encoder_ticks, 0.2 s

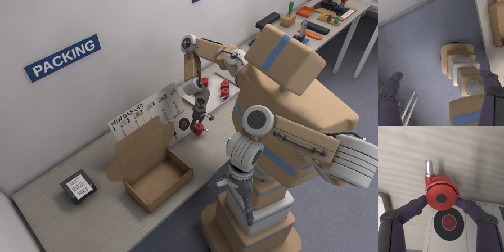R joints 66 76 -116 135 -58 -47 113, 158 -415 79, 8 -14 -99, 89 46 0, 40, tips 0 -28 145, 0 28 146. L joints 152 25 -118 102 -84 53 -115, 334 237 495, 0 0 -100, 0 -100 0, 126, tips 0 75 146, 0 -74 147. Torso joints 565. Base. Camera 602 569 1276, -25 -62 -74, -91 41 -4
2798,2916,724,3586,1391,1517,3336,40,0,-28,145,0,28,146,3776,2330,702,3203,1095,2650,744,126,0,75,146,0,-74,147,565,0,0,2048

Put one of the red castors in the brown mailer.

2897,2767,714,3581,1249,1582,3538,25,0,-7,139,0,-3,134,3779,2327,701,3198,1091,2655,738,126,0,75,146,0,-74,147,563,0,0,2048
